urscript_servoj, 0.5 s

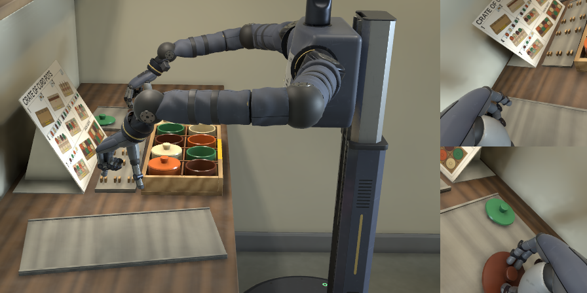R joints 66 67 -76 83 78 -44 7, 606 -422 36, 0 0 -100, 98 19 0, 30, tips 15 25 124, 24 69 125, 6 69 126, -10 41 66, -21 39 60. L joints 113 78 -116 87 114 -54 -34, 542 452 151, 0 0 -100, -83 56 0, 66, tips 15 9 124, 15 -102 125, 6 -44 74, -10 -40 66, -21 -39 60. Torso joints 657. Base. Camera 327 1789 762, -1 -93 -37, -100 0 2
servoj([1.1517, 1.1665, -1.3206, 1.4506, 1.3563, -0.7730, 0.1167]) # right
rq_move(176) # right
set_thumb([0.015, 0.025, 0.124]) # right
set_index([0.024, 0.069, 0.125]) # right
set_middle([0.006, 0.069, 0.126]) # right
set_ring([-0.010, 0.041, 0.066]) # right
set_little([-0.021, 0.039, 0.060]) # right
servoj([1.9682, 1.3567, -2.0250, 1.5105, 1.9940, -0.9473, -0.5857]) # left
rq_move(78) # left
set_thumb([0.015, 0.009, 0.124]) # left
set_index([0.015, -0.102, 0.125]) # left
set_middle([0.006, -0.044, 0.074]) # left
set_ring([-0.010, -0.040, 0.066]) # left
set_little([-0.021, -0.039, 0.060]) # left
set_torso([0.657])
set_base([0.000, 0.000, 0.0000])

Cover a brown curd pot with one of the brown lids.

rq_move(249) # right
set_thumb([0.015, 0.030, 0.124]) # right
set_index([0.024, 0.058, 0.126]) # right
set_middle([0.006, 0.060, 0.126]) # right
set_ring([-0.010, 0.041, 0.065]) # right
set_thumb([0.015, 0.010, 0.124]) # left
set_little([-0.021, -0.039, 0.059]) # left
set_base([0.000, 0.000, 0.0001])
